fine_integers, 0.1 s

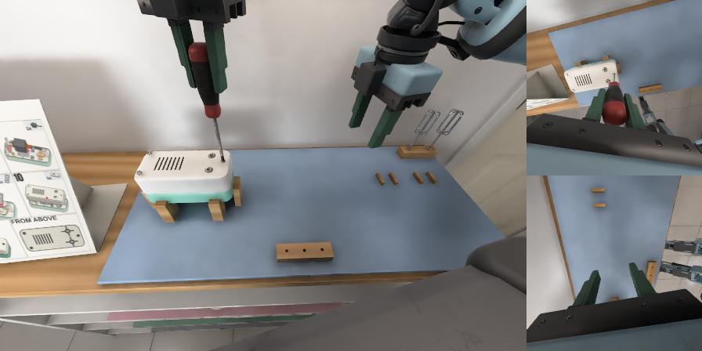R 439 -278 208, 0 0 -100, -100 0 0, 52. L 494 -19 305, 1 0 -100, -61 -79 0, 31. Base. Head -15 48. Camera 190 -20 427, 65 -17 -74, -26 -97 0
43940,-27791,20845,22194,-22171,-41,5190,49378,-1871,30474,-29716,10124,-126,3106,0,0,0,-2601,8380

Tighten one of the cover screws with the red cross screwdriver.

43964,-27805,20857,22214,-22181,-64,5190,49363,-1968,30174,-26182,17371,4,1781,0,-3,-1,-2595,8380
